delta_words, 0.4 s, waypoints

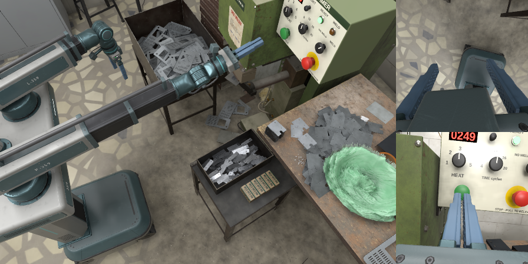R 179 681 737, 88 -27 39, 40 -1 -92, 3. L -416 982 900, 0 100 0, 66 0 -75, 80. Camera 2008, -4 87 49, 100 5 0

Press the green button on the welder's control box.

R left 10 near 4 tipaway 0 open 57 L right 0
